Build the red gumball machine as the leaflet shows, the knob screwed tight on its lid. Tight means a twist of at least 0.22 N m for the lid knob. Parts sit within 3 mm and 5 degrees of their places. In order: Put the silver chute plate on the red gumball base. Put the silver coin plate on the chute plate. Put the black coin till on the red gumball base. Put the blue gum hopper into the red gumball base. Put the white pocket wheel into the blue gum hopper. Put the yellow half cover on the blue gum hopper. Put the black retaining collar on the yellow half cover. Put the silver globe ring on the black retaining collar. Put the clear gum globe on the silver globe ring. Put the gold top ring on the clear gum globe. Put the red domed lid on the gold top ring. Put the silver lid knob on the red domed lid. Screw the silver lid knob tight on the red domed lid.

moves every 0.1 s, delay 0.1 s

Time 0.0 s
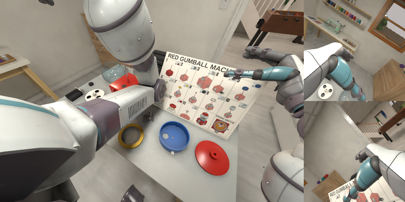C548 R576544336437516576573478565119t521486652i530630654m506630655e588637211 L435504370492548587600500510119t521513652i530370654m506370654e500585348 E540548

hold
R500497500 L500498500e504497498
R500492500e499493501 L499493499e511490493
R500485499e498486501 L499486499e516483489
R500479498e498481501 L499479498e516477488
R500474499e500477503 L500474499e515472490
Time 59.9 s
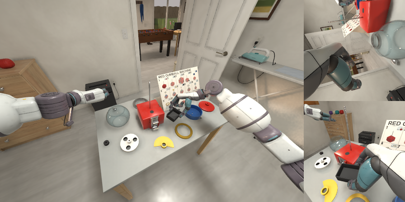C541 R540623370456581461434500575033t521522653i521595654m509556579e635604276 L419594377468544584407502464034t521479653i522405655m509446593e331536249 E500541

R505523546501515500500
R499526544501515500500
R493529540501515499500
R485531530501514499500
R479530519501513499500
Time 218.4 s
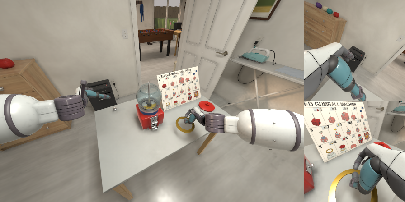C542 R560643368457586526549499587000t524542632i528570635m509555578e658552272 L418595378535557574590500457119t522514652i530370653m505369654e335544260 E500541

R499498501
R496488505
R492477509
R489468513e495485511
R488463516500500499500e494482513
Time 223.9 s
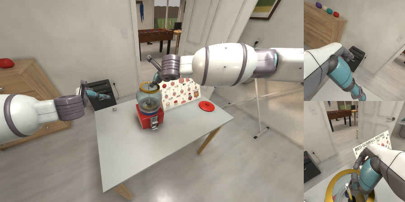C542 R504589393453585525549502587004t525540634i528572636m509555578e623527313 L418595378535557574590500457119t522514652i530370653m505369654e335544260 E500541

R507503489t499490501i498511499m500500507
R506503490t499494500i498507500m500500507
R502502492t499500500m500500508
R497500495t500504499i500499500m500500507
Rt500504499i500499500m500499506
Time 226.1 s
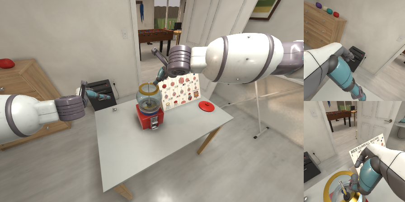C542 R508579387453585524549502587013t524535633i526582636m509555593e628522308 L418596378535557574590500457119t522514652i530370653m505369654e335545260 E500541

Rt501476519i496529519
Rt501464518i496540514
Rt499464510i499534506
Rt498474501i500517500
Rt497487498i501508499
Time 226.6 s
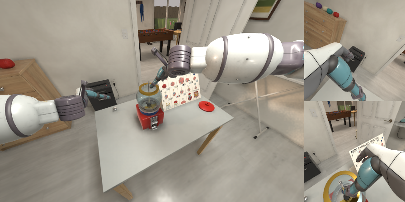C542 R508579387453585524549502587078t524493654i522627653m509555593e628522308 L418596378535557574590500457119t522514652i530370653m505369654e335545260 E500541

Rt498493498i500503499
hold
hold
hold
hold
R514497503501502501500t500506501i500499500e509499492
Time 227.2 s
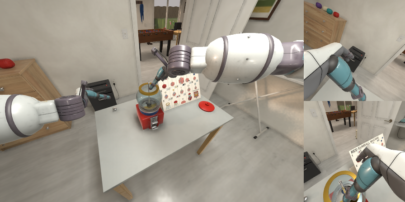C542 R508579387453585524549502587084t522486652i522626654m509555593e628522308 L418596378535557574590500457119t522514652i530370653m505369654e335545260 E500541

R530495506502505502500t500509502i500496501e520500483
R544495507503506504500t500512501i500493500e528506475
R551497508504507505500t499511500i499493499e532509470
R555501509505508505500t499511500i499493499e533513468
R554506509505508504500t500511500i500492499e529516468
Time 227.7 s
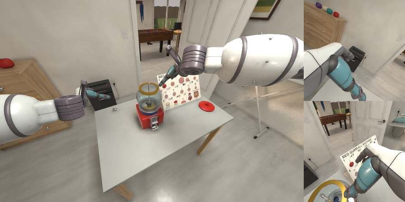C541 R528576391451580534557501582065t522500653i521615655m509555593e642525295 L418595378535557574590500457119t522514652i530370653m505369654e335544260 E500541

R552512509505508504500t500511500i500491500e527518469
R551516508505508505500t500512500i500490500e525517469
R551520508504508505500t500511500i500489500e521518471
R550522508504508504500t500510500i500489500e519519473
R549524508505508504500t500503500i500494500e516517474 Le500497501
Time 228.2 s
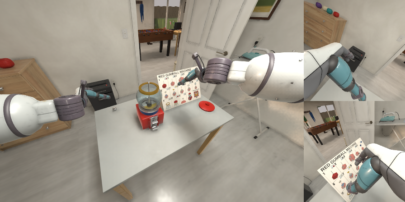C542 R556584396450573547569500573041t521516653i521601655m509555593e655535278 L418595378535557574590500457119t522514652i530370653m505369654e335545260 E500541

R548529507505508505500t500506500i501493500m500500499e515517475
R546526507505508505500t500498500i500499500m500500501e512516477
R546532506504509504500t500502500i500496500m500500501e509517482
R545531507505509504500t500499500i500499500m500500501e508514483
R543535507505508504500t501513498i502487498m500500498e506517486
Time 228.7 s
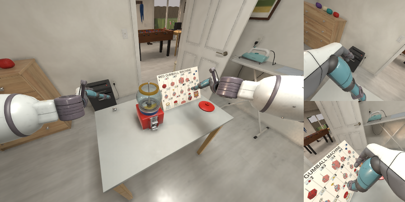C541 R582599401453564560579500561034t521520653i522594655m509554593e661543267 L418595378535557574590500457119t522514652i530370653m505369654e335544260 E500541

R542533508505508504500t500501500i500499500m499500500e505514488
R542537507504507504500t500501500i499500500m499500500e503512492
R541535508t500497501i499506501m500500501
R541536509501502501500
R540537509
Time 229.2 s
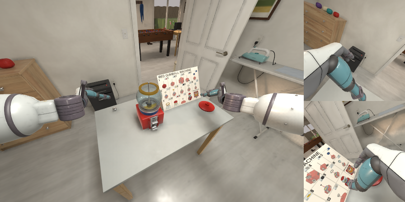C542 R605617405456557569585501553029t522523653i522591655m508554593e663550262 L418595378535557574590500457119t522514652i530370653m505369654e335544260 E500541

R538539510e499523496
R534540511e497531497
R530542512e494534501
R519536511e493531502
R508528509e492527505
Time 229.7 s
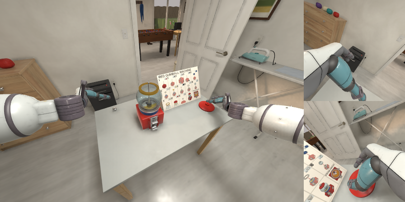C541 R623639411456557569585502553029t522524653i522592655m509554593e661565262 L418595378535557574590500457119t522514652i530370653m505369654e335544260 E500541

R502515505
hold
R500499500
hold
hold
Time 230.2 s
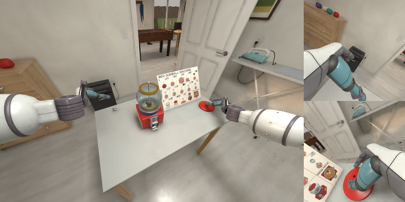C541 R624644413456557569585501553029t522524653i522592655m509554593e660568263 L418595378535557574590500457119t522514652i530370653m505369654e335544260 E500541

hold
R498508503e497509502
R497515505e494517503
R497517505e493518503
R498512504e495513502
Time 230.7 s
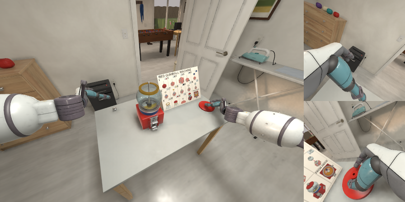C542 R623649414456557569585501553029t522524653i522592655m509554593e658574264 L418595378535557574590500457119t522514652i530370653m505369654e335544260 E500541

R499507502e497508501
hold
R500499500
Rt500503500i500498500
Rt499507500i500495500
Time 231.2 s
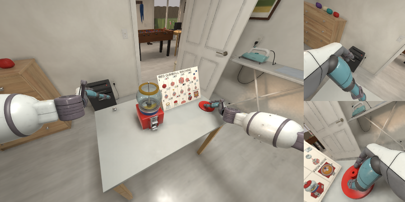C541 R623651415456557569585501553029t522524653i522592655m509554593e657576264 L418595378535557574590500457119t522514652i530370653m505369654e335544260 E500541

Rt500510500i501491500
Rt500511500i501489500
Rt500503499i500496499
Rt501512497i502488497m500500497
Rt502522493i504478493m500499496
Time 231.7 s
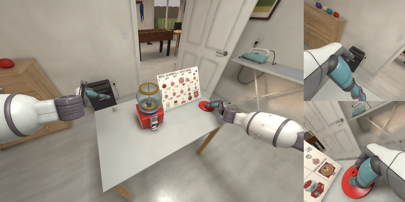C542 R623651415456557569585501553014t522534653i523582654m509554592e657576264 L418595378535557574590500457119t522514652i530370653m505369654e335544260 E500541

Rt503530490i505472490
Rm500500496
Rt503529490i504473490m500500496
Rm500500496
Rm500500496
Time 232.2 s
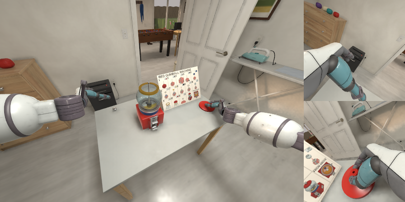C542 R623651415456557569585501553011t522536652i523580654m509554586e657576264 L418595378535557574590500457119t522514652i530370653m505369654e335544260 E500541

Rm500500496
R500498500
R500490500m500500496e502499497
R499481500e504496493
R496473498500497499500e506491493
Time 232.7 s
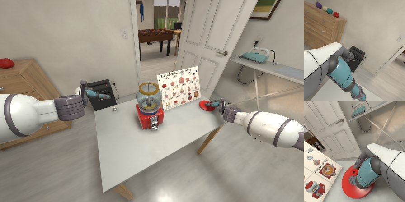C542 R622646415456557569585501553011t522536652i523580654m509554580e658575262 L418595378535557574590500457119t522514652i530370653m505369654e335544260 E500541

R492469497500495500500m500502498e507485494
R491474497500495500500
R490481498500496500500
R494491498
hold
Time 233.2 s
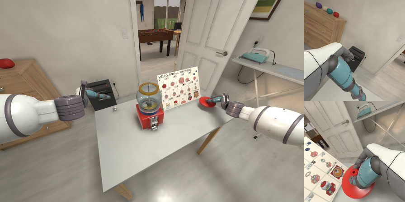C542 R618636413452557566581501558012t522536652i523580654m509556578e660570260 L418595378535557574590500457119t522514652i530370653m505369654e335544260 E500541

R500500500
hold
R498497500500499500500
R491489497500497500500
R482478495500495500500
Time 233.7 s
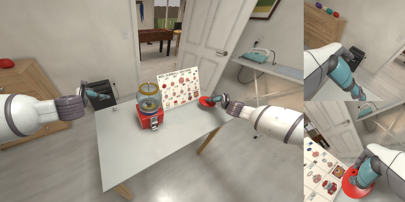C542 R617634413451557565580501560012t522536652i523580654m509556578e661569260 L418595378535557574590500457119t522514652i530370653m505369654e335544260 E500541

R472469492500493500500
R465463491500491500500
R462463490500491500500e504482500
R461463490500491500500
R461464490500490501500
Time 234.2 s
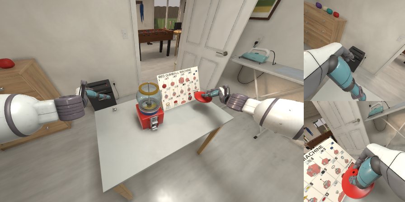C542 R598616408442557558571501571012t522536652i523580654m509556578e663561259 L418595378535557574590500457119t522514652i530370653m505369654e335544260 E500541

R461464490500490501500
R460465489499490500500
R459466489499490500500e499486507
R459466490500490501500e499487507
R459466490500491501500e497489510
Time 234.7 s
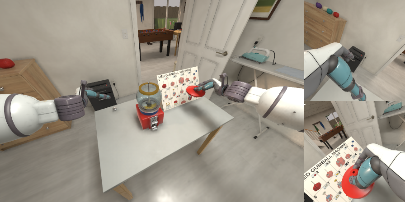C542 R576597402432557546557502582012t522536652i523580654m509556578e663554261 L418595378535557574590500457119t522514652i530370653m505369654e335544260 E500541

R459467489500491500500e497491510
R458467489500490500500e495491513
R457468489500490500500e494490515
R457468490500490500500e493488517
R457469490500491501500e492490518
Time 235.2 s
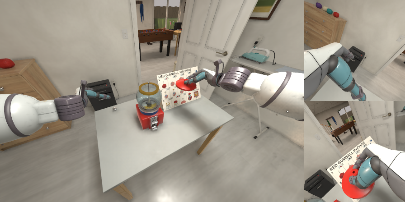C542 R553580396425557534542502591012t522536652i523580654m509556578e660549269 L418595378535557574590500457119t522514652i530370653m505369654e335544260 E500541

R456470489500491501500e491491519
R457470489500492500500e489492521
R456470488500494500500e487492523
R455472488e484493526
R453473488e481492529
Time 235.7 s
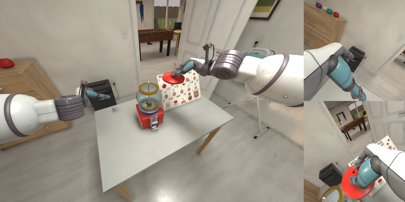C542 R529564390422557525532502595012t522536652i523580654m509556578e654545281 L418595378535557574590500457119t522514652i530370653m505369654e335544260 E500541

R452476487500499500500e478493531
R452478487e477493531
R451483486e473494533
R452491487e473499532
R465510490e478507523
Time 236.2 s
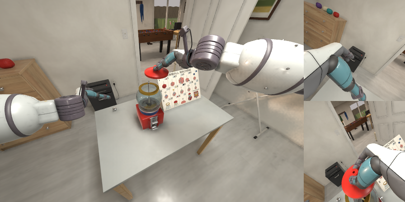C541 R502554383421557524531502595012t522536652i523580654m509556578e641542298 L418595378535557574590500457119t522514652i530370653m505369654e335544260 E500541

R481526495e489514511
R494530498e496516503
R500525499e500514499
R501513500
hold
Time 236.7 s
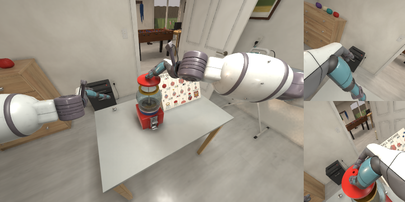C542 R497566381421557524531502595012t522536652i523580654m509556578e638548300 L418595378535557574590500457119t522514652i530370653m505369654e335544260 E500541

hold
hold
hold
hold
hold
R499503500
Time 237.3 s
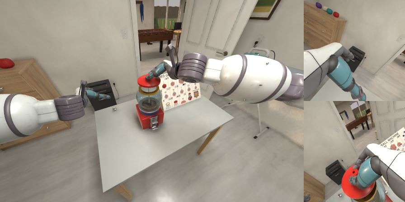C542 R497566381421557524531502595012t522536652i523580654m509556578e638548300 L418595378535557574590500457119t522514652i530370653m505369654e335544260 E500541

R498507500
R499508500
R500507500
R500504500t504529490i504474491
hold
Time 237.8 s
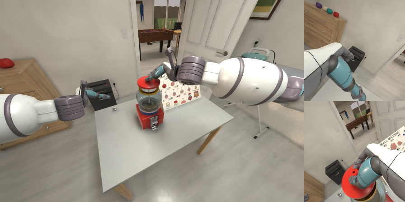C542 R497569381421557524531502595012t522536652i523580654m509556578e638551300 L418595378535557574590500457119t522514652i530370653m505369654e335544260 E500541

hold
hold
R500509500
R500518500t504528491i504475492
R501519500e500509498
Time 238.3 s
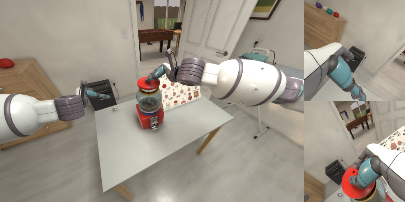C541 R497572381422557524531502595012t522536653i523580654m509556578e638553300 L418595378535557574590500457119t522514652i530370653m505369654e335544260 E500541

R501513500e499504499
R500509500t503526491e500503499
R500508500t503525491i504477492
R500504500t502524492i503478493
Rt502523492
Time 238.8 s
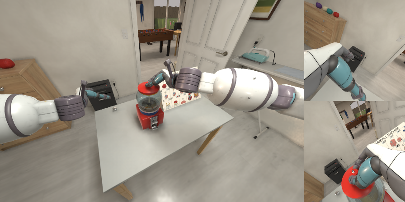C542 R497579381421557524531502595012t523536653i523581654m509556578e638556300 L418596378535557574590500457119t522514652i530370653m505369654e335544260 E500541

Rt502523493
Ri503479494
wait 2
Rt501512497i501489497
Rt500501500i500500499
Rt500499500i500501500
R500501501i500501500
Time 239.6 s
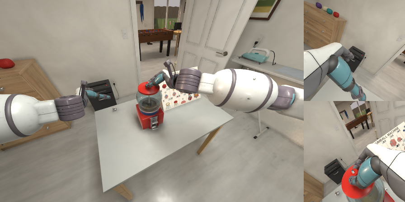C541 R497579381421557524531502595015t523534653i523582654m509556578e638556300 L418596378535557574590500457119t522514652i530370653m505369654e335544260 E500541

hold
Rt500499500i500501500
Rt500495500i499505500m500500501
Rt500492500i499508500m500499506
Rt499493500i498509501m500499507
Rt499497500i498508501m500500507
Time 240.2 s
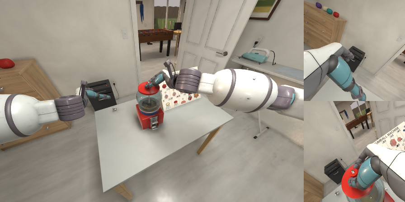C541 R497579382421557524531502595026t522526653i522590655m509555584e638556300 L418596378535557574590500457119t522514652i530370653m505369654e335544260 E500541

R503497499t499498500i498508500m500500507
R509491497i499507500m500500507
R514484496i500502500m500499506
R515482494i501496500
R512486495
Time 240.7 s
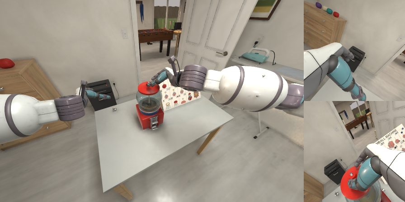C542 R502573380421557524531502595029t521525653i521596655m509554592e642553296 L418595378535557574590500457119t522514652i530370653m505369654e335544260 E500541

Ri500496500
Ri500498500
hold
hold
hold
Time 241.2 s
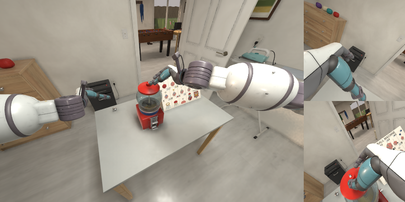C542 R503572379421557524531502595027t521525653i522592655m509554593e643552295 L418596378535557574590500457119t522514652i530370653m505369654e335544260 E500541

Li501500500m501501500
Li502500500m502501500
Li503500500m503501500
Li503500500
hold
Lm501500500
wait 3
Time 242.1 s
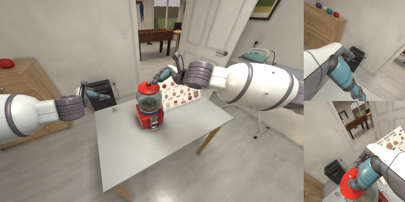C542 R503572379421557524531502595027t521525653i522592655m509554593e643552295 L418596378535557574590500457119t522514652i534370653m509369654e335544260 E500541

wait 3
R511491497500504500500e505491495 L500504506498502503500t500492501i500507501m500503500
R524483494500509500500 L501508513495505505500t500489501i500510501m500507500
R537480493500512499500 L502513518493508508500t500487501i500512501m500510500
R545483494500514499500 L503516520491510510500t499488500i500511500m500511500
R550488496500515500500e521492472 L502520520490511511500t499489500i500510500m500511500
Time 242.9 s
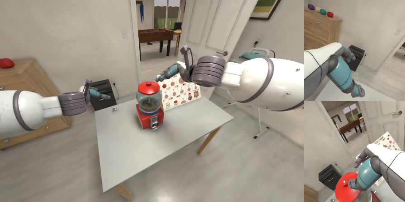C541 R518564377427557537546502589027t521525653i522592655m509554593e649547287 L419601384535568564585505448098t522500653i534384655m509379654e337543265 E500541

R552493498500515500500e521492470 L501522519491511511500t499489500i500511500m500511500
R552496499500515499500e517495472 L502523518491511511500t500489500i500511500m500511500
R552499499500516499500e516497473 L502524517490511511500t500488500i500511500m500511500
R552501500500516499500e516498473 L502524517490511511500t500488500i500511500m500511500
R552501501500515499500e512498475 L502525516491510511500t500491500i500505500m500511500
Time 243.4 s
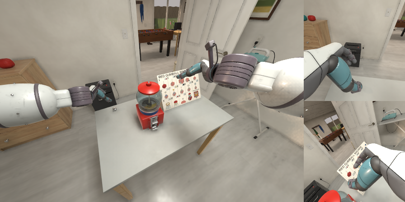C541 R547562377441557557570501572027t521525653i522592655m509554593e659545271 L420615393531585543570510430064t521483653i534401655m509396654e342542274 E500541

R552500501500515500500e511497475 L502524516491510511500t500498500i500505500m500510500
R552499500500516500500e510497477 L502526514491511512500t500499500i500504500m500505500
R552498500500516499500e510497478 L502526514491511512500t500502500i500501500m500499500
R549497500500515499500e508497481 L502526513490511511500t501493499i500504499m500502499
R540496500500512499500 L502525513491511511500t501500500i500501500m500501500
